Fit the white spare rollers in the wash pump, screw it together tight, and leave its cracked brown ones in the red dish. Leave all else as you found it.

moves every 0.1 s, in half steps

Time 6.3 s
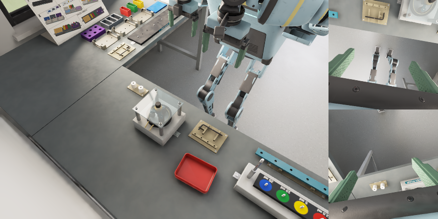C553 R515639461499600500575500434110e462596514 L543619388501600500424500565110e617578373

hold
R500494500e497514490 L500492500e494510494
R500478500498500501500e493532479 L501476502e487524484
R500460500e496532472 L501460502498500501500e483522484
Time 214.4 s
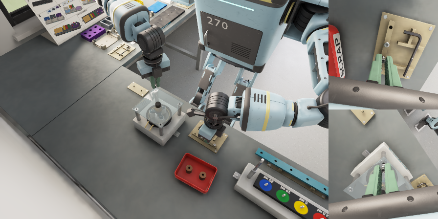C553 R486663402499600500592501540009e444595464 L539693355500600500560500580008e613623341

L488446507500468500500e488474495
L475440513500440500500e476476497
L465442519502412499500e462486502
L458444523502398499500e455490506
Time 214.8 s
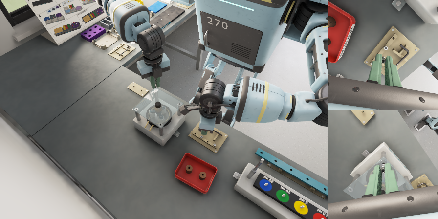C553 R486663402499600500592501540009e444595464 L533680358500600500511500599008e608619340

L457442521500394500500e454488507
L457442521500392500500e454486507
L457444521500390500500e451486510
L453446518500390500500e450486513
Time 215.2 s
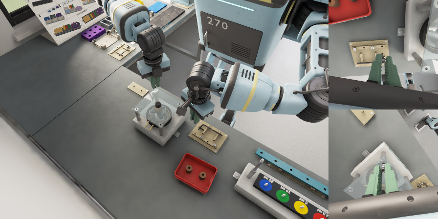C553 R486662402499600500592501540009e444595464 L523667363501600500435500576008e598616342

L448454512500390500500e448486517
L444466505500388500500e446490518
L438470499500388500500e446490522
L434480492500390500500e444492526
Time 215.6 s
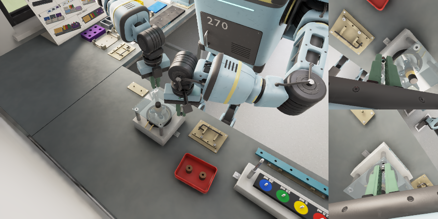C553 R486663402499600500592501540009e444596464 L510659364501600500400501501008e586613346

L428486484499390503500e442492531
L431498481500390500500e442498536
L432500480498392501500e443494538
L449514485498420501500
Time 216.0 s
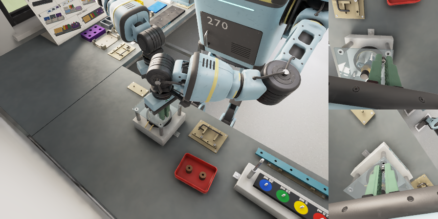C553 R486663402499600500592501540009e444595464 L495659360501600501430501429008e572612354

L473528492498464501500
L493528495
hold
hold
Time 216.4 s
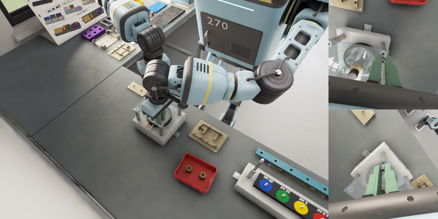C553 R486663402499600500592501540009e444595464 L493663359500600500436500423008e569614356

hold
hold
L498502501
R500504500 L498506501
R501510502 L499510503
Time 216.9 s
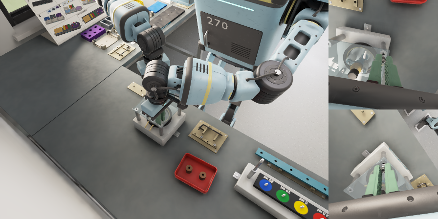C553 R486663402499600500592501540009e444596464 L493664359500600500436500423008e569614357

R501512502 L501510502
R499510503 L500510500
R501508502 L500510500
R500508500 L500508500
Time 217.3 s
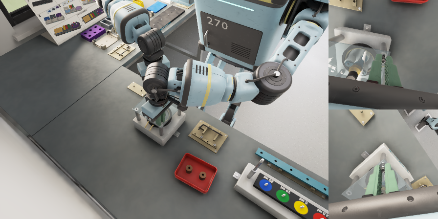C553 R486665402499600500592501540009e444597464 L493666359500600500436500423008e569615357

R501506497 L502504499
L502504499
R501502497 L502504499
R499504498 L500504500
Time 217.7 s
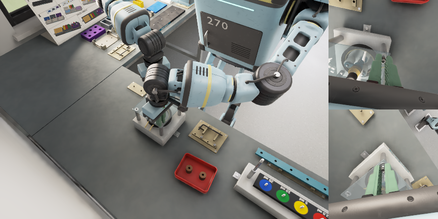C553 R486666402499600500592501540009e444597463 L493667359500600500436500423008e570616357

R498504501 L500504500
R498504501 L498504501
R500504500 L500504500
R500504500 L501504502
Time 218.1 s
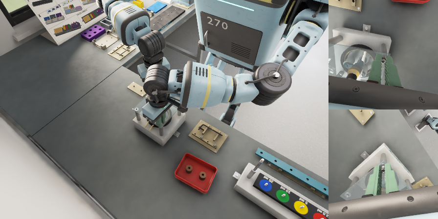C553 R486667402499600500592501540009e444598463 L493668359500600500436500423008e570616357

hold
L501502502
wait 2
R500502500500546500500 L501502502500548500500
R500502500500594500500e500498500 L501502502500594500500
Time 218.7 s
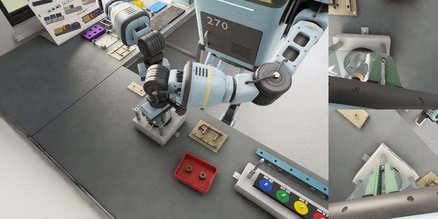C553 R486667402499600500598501517009e444598463 L493668359500600500419500441008e570616357

R500502500500612500500 L501502502502612499500
R499502498500614500500 L501502502502614499500e501488497
R499502498500614500500 L501502502500614500500
R497502499500612500500 L501502502500614500500
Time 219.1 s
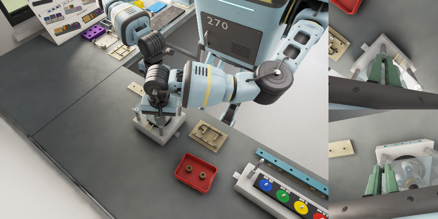C553 R486667402499600500577501436009e444598463 L493668359500600500402500522008e570614356

R497502499500612500500e499500503 L501502502502614499500
R497502499500612500500 L501502502502614499500
R497502499500612500500 L501502502500614500500e499488498
R497502499498614501500 L501502502500614500500
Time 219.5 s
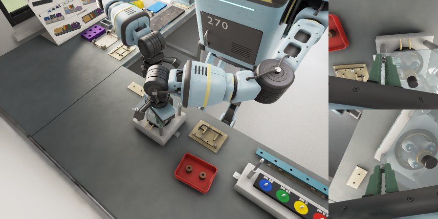C553 R486667402500600500503500400009e444599463 L493668359500600500452500588008e570612356

R498502501498614501500 L501502502499614498500
R498502501500612500500e500498500 L501502502499614498500
R498502501500612500500 L501502502500614500500
R498502501500614500500 L501502502500614500500e499492498
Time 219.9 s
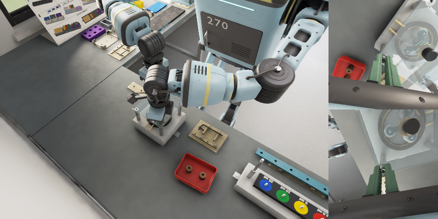C553 R486668402499600500426499432009e444599464 L493668359500600500535500593008e570612356

R498500501500614500500 L501502502500614500500
R498502501500612500500 L501502502500614500500
R498500501500612500500e500500500 L501502502499614498500
R499500503500612500500 L501502502499614498500
